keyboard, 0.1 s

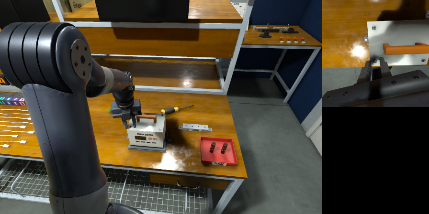R -145 560 490, 0 100 -2, 99 0 15, 25. Base. Camera 710, -2 68 73, 100 3 0

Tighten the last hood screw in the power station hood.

> r12
